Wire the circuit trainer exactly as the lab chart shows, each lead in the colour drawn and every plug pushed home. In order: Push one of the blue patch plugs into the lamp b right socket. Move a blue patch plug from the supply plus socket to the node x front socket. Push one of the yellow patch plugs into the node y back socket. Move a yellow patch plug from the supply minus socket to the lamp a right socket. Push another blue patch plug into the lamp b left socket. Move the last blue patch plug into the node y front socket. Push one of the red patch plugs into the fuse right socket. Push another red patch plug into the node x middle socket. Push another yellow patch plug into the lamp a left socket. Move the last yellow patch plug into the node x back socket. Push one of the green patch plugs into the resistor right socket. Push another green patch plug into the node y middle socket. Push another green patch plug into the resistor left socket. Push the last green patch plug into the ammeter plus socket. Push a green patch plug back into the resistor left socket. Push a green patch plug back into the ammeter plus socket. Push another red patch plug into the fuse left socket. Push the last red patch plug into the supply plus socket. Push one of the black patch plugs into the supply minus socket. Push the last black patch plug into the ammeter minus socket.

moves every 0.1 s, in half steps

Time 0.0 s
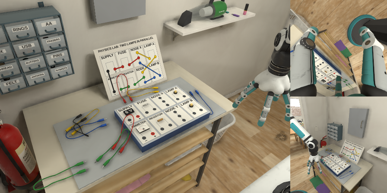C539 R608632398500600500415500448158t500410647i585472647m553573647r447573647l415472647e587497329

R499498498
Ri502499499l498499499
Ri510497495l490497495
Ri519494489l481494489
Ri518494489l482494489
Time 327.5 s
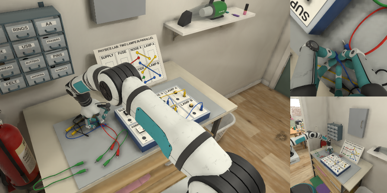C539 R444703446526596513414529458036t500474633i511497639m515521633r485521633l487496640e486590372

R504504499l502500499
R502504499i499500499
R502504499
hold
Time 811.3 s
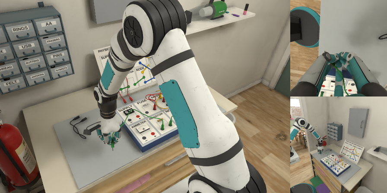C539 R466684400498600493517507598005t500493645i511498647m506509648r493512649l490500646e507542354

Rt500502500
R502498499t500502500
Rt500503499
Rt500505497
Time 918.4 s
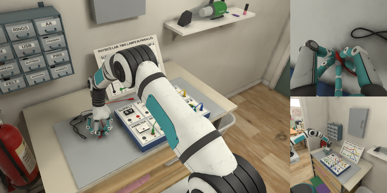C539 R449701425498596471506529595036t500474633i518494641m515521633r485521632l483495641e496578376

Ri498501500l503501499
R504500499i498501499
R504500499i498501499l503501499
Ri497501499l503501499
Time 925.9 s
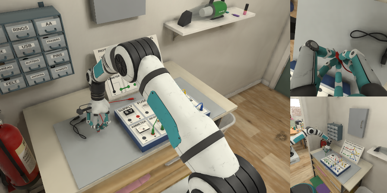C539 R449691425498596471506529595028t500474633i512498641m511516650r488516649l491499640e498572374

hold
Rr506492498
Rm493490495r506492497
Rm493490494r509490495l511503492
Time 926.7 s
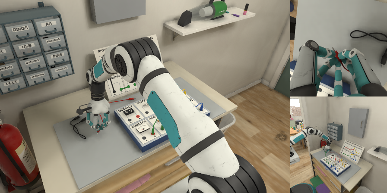C539 R449691425498596471506529595018t500474633i512496642m509509649r492509649l491496640e498572374

Rt500509505
hold
Rt500510505
Rt500510503
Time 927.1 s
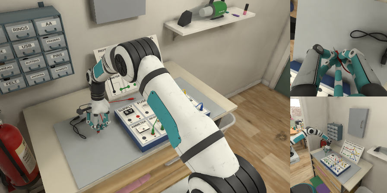C539 R449691425498596471506529595012t500482639i512496642m509509649r493509649l491496640e498572374

Rt500510503
Rt500510502
Rt500510501
hold
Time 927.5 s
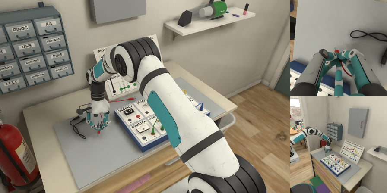C539 R449691425498596471506529595009t500489645i511497642m509510649r494510649l492498639e498572374

Rt500491502
Rt500484502
Rt500487500
Rt500490501
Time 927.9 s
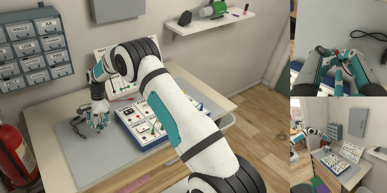C539 R449691425498596471506529595017t500476646i510496642m509510649r494510649l493498639e498572374

Rt500501500i507498500m500501500r500501500l492498501
Rt500504501i508498500m500501500r500501500l492498500
Ri508498500r501500500
Rt500503500i508498500m500499500l490497503
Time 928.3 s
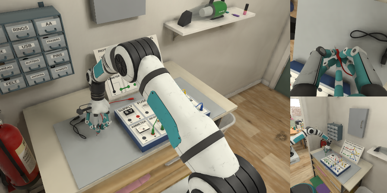C539 R449691425498596471506529595016t500478647i517494641m509511649r494510649l486496639e498572374

Rt500502500i505499500m500499500r500499500
Ri502499501l496498503
Rl499499501
hold
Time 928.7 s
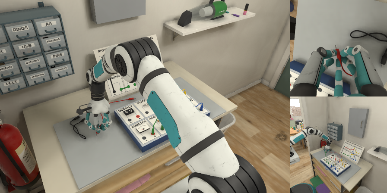C539 R449691425498596471506529595015t500480647i520492642m510510650r494510649l480493642e498572374

Ri499500500
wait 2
Rt500513499i493503500m494495496r503495496l508503500
hold
Rt500512499i493503500m491492493l508503500
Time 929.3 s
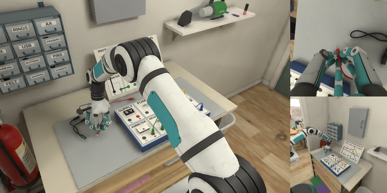C539 R449691425498596471506529595007t500486648i516494642m508510649r495507647l485495642e498572374

Rt500514497i492503500m489490492r504495496l508502500
Rt500516495i492503500m489487490r505494495l508503499
Rt500521490i492503499m490486490r506492493l508503499
Rt500524484i492502499m493484490r508490492l508503499
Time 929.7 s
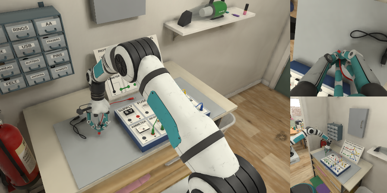C539 R449691425498596471506529595005t500490650i511497644m504511648r494508647l490497644e498572374

Rt500520485i492501499m496482490r510488490l506502500
hold
Rt500501498i493501499m499491496r502496499l504500500
Ri492502499m498487493
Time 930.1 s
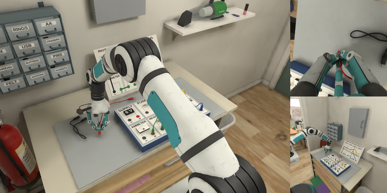C539 R449691425498596471506529595004t500492647i510496647m506510648r495509647l491498646e498572374

Rt500502498i493504499m496483490
Ri491506497m495483489r502495496
Rt500507495i488509493m493484489r504493494l506501498
Rt500510493i490510492m491487490r505492494l509502496
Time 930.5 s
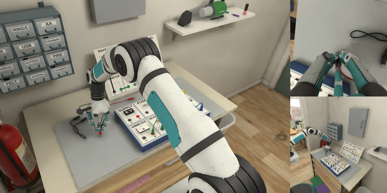C539 R449691425498596471506529595002t500490647i508495649m507504646r494507646l491497647e498572374

hold
R501498498504500501500t500504498i501503499m494500499r504497498l506502496
R501498496515500500500t500505498i498503497m492500498r506495497l508503494
R502498493520500499500t500508498m490499498r508493496l509503494
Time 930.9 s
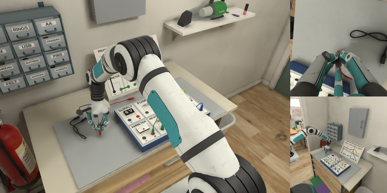C539 R449692425498597475506525597003t500491647i510497648m506507647r494507647l491497647e497570373

R502500491522500498500t500511496i495502496m488496495r510492494l511504493
R503502489525500499500t500512495i492503494m487493493r511490492l513504491
R506502484525500499500t500513493i490503493m488489491r511488490l515504490
R505500482518500499500t500501497i495500498m500493496r502496496l503499499
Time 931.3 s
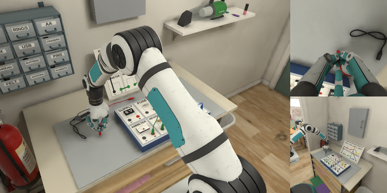C539 R449691423499600492507508599002t500493647i509498646m503510648r495508648l492499646e497561367

R503502489510500499500t500501496i493500497m501490495r503494496
Rt500502494i490500496m502488494r503492494
Rt500505493i488502495m501485492r506490492l505501498
Rt500509493i488504494m499484491r507489491l508502496
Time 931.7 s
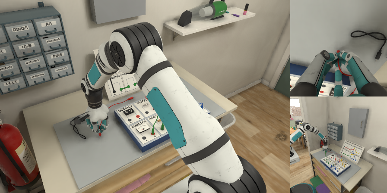C539 R450691422499600497507503600002t500490645i508495647m507505646r494506646l491497647e497559365

Rt500513494i487506493m495485490r509488491l510503494
hold
Rt500508501i495506496m496501500r503498500l504503497
Rt500512498i496504496r504497499l506503497
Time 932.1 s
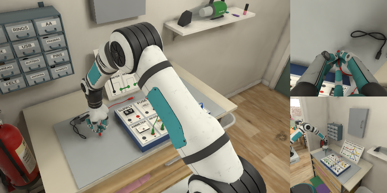C539 R450691422499600497507503600002t500491645i509495648m508505646r495507646l492497646e497559365

Rt500507499i496503496r505494498l507503496
Rt500504498m494496497r507489495l507501497
Rt500502495i496500498m490491493r508485490l504498498
R503504497t500501495m487489491r506485491l503498499
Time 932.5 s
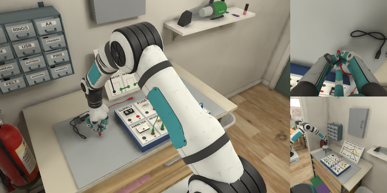C539 R450691422499600497507503600003t500493647i511497648m508509648r495509649l491500647e497559365

Rt500501498m494495496r500497497
Rt500504499i493503497m493495495r499498498
Rt500508499i490505495m491494494l504503497
Rt500510497i488505493m489492492r502497496l507504495
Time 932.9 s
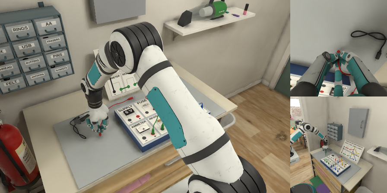C539 R450691422499600497507503600003t500492647i508498647m505508647r493508647l491497647e497559365

Rt500511496i486505492m489489491r506494495l511504493
Rt500511494i485503491m490488491r510491492l514504492
hold
Rt500499497i499496499m500492497r508493496l507500497
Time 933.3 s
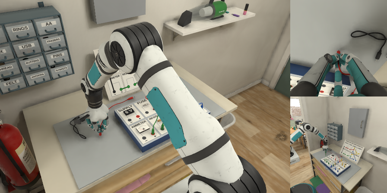C539 R450691422499600497507503600003t500494647i506500646m503509647r492509647l491498647e497559365

Rt500497497i498494498m500488496r509494497l510500495
R502488506t500496496i499492498m500485493r510495497l513500493
R500462515t500501495i495495496m497484491r511494495l514503492
R497432526t500507495i492501495m493487490r511493493l515505491
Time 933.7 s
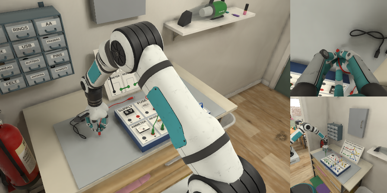C539 R450690423499600497507503600003t500488645i510493647m509503646r497506647l493495647e498558365

R494414531t500514497i489507495m487491491r507492493l515508490
R493406533
R493404535i495509499m491505500r493498500l500501499
R494406537i492512496m488505497r488495499l500498499
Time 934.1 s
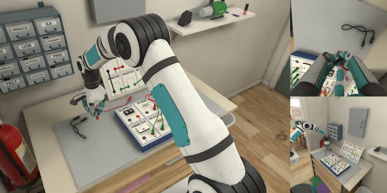C539 R447669431499600497507503600002t500492647i510494648m510504647r501509646l494501646e501553363

R495406535i491513494m486502495r487495499l501495499
R495406535i492507494m484499493r491491497l505494497
R496404537i493500495m486492490r500488494l508495496
R498406538502492499500i496495497m492486490r509490494l506500497
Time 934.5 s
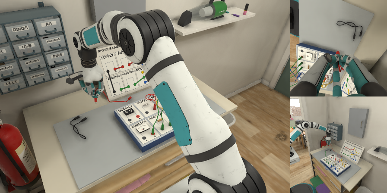C539 R446649438499600497507503600006t500496645i505505644m497513645r485504646l491495646e503551363

R500408537505476503500i499494500m501481492r514496496l505503498
R499408535510462506500t500507496i500494501m503483494r512500498l504504498
R499406534515454508500m504484496r511501499l504505498
R498404523517448508500m507488498r511501497
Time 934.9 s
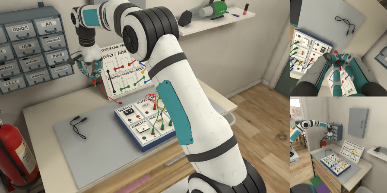C539 R445629447496600503482496598002t500493647i508502646m497508644r489505647l488494648e505549362

R500402508516444504500m508490499r516500495
R501410481513440501500m509491499l506505497
R500428448510438497500m510492499r510499497l510508494
R503448422505436495500m506495500r507499498l512510492
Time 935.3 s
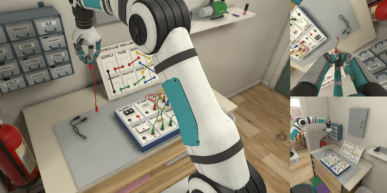C539 R444611443491599510442487581001t500493647i511500647m502507646r492507647l490495648e509541354

R508462409502436491500m503497500l513512491
R511474406497438490500
R515484405495440491500m500497498r506493495l506501496
R519492403495444491500r507489492l508500495
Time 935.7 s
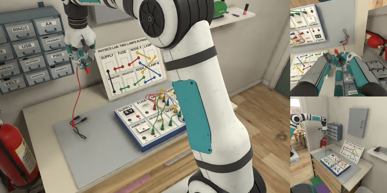C539 R446606423494600506411492546002t500494646i512499648m504509647r494510648l491499647e515531341

R526496406495450491500r508487491l510500494
R526500414496460493500r509485490l505500497
R523502427497470497500l504500498
R517502441497480497500
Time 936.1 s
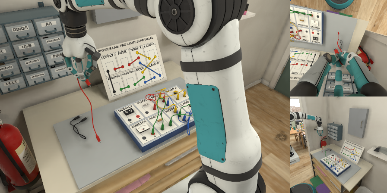C539 R450606405497600503401497516002t500494646i512499648m504509647r494509648l491498646e521525330

R513500457495490495500l503500499
R510500475495498495500r508485489
R506498490
hold
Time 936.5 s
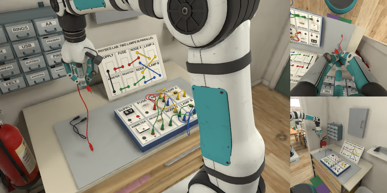C539 R452606399500600501401500512002t500494646i512499648m504509647r494509648l490499647e523524328

hold
R504498499
Rr507484489
hold
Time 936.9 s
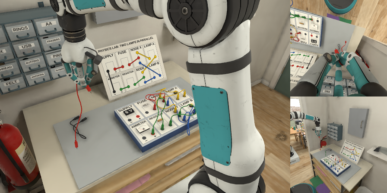C539 R452606399500600500401500512002t500494646i512499648m504509647r494509648l491499647e523524328

hold
hold
hold
hold
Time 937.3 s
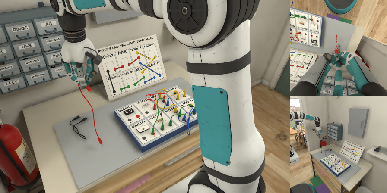C539 R452606399500600500401500512002t500494646i512499648m504509647r494509648l491498647e523524328

hold
hold
hold
hold
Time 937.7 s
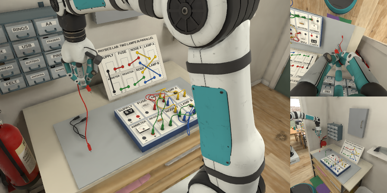C539 R452606399500600500401500512002t500494646i512499648m504509647r494509648l491498647e523524328

hold
hold
hold
hold
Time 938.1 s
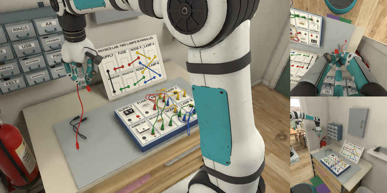C539 R452606399500600500401500512002t500494646i512499648m504509647r494509648l491499647e523524328

hold
hold
hold
hold
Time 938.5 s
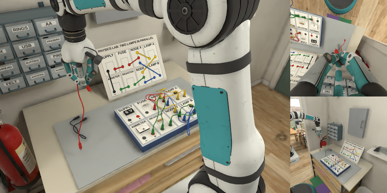C539 R452606399500600500401500512002t500494646i512499648m504509647r494509648l491499647e523524328

hold
hold
hold
hold
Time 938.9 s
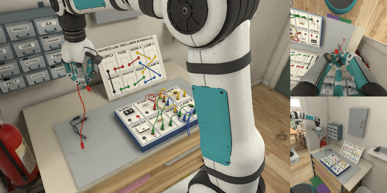C539 R452606399500600500401500512002t500494646i512499648m504509647r494509648l491499647e523524328

hold
hold
hold
hold
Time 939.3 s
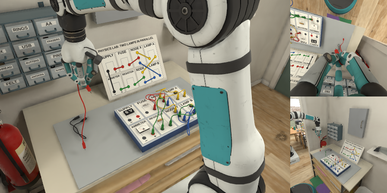C539 R452606399500600500401500512002t500494646i512499648m504509647r494509648l491498647e523524328

hold
hold
hold
hold
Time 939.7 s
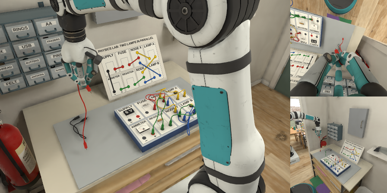C539 R452606399500600500401500512002t500494646i512499648m504509647r494509648l491498647e523524328

hold
hold
hold
hold
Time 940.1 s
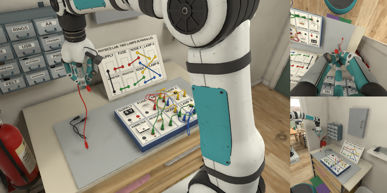C539 R452606399500600500401500512002t500494646i512499648m504509647r494509648l491499647e523524328

hold
hold
hold
hold
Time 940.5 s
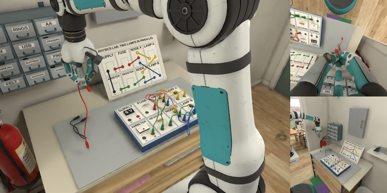C539 R452606399500600500401500512002t500494646i512499648m504509647r494509648l491498647e523524328

hold
hold
hold
hold
